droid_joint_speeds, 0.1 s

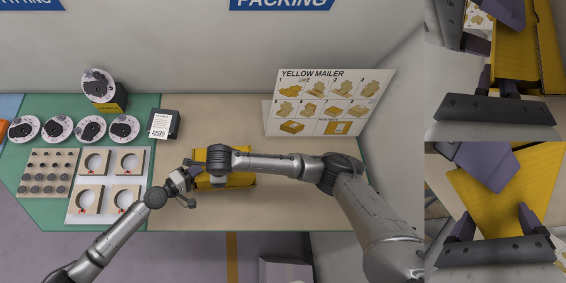R joints 37 26 -75 110 43 -95 -5, 362 -60 126, 0 0 -100, 99 -17 0, 82. L joints 8 30 -53 99 94 -15 -147, 387 6 113, 40 -88 -25, -34 10 -93, 20. Torso joints 510. Base. Head -11 69. Camera 215 -11 834, 36 -7 -93, -20 -98 0

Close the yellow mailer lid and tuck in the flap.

[-0.03, -0.01, -0.02, -0.03, -0.04, 0.04, 0.00, 0.12, -0.28, 0.31, 0.27, 0.31, 0.28, -0.12, -0.24, 0.79, 0.000, 0.000, 0.000, 0.00, 0.00, 0.00]
